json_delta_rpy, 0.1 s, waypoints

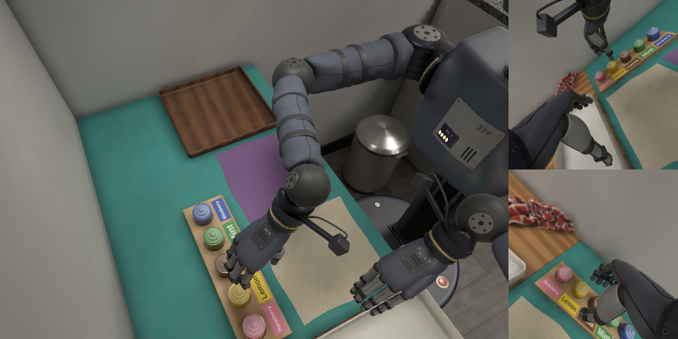R 643 27 148, 1 0 -100, 99 14 1, 56, tips 15 11 125, 21 82 126, 4 82 125, -13 83 121, -27 85 109. L 447 155 159, 0 0 -100, -100 5 0, 96, tips 15 12 123, 21 -106 124, 4 -106 125, -13 -107 122, -28 -104 102. Base. Camera 768 231 837, -27 -50 -82, -88 47 0

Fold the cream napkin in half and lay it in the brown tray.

{"right": {"position": {"x": -78.2, "y": -62.4, "z": -10.6}, "rotation": {"roll": -0.1, "pitch": 0.4, "yaw": 2.0}, "grip": 0.59, "thumb": {"thumb_x": 0.1, "thumb_y": 0.5, "thumb_z": 0.0}, "index": {"index_x": 0.0, "index_y": 0.6, "index_z": 0.0}, "middle": {"middle_x": 0.0, "middle_y": -0.1, "middle_z": 0.0}, "ring": {"ring_x": 0.1, "ring_y": 0.6, "ring_z": 0.8}, "little": {"little_x": 0.0, "little_y": -0.4, "little_z": 0.0}}, "left": {"position": {"x": 9.1, "y": -5.4, "z": -22.5}, "rotation": {"roll": 0.2, "pitch": -0.5, "yaw": -3.8}, "thumb": {"thumb_x": 0.0, "thumb_y": -1.0, "thumb_z": 0.0}, "ring": {"ring_x": 0.0, "ring_y": 1.0, "ring_z": 0.0}, "little": {"little_x": 0.0, "little_y": 1.0, "little_z": 0.0}}, "base": {"forward": 0.0, "left": 0.0, "turn_left": 0.1}}
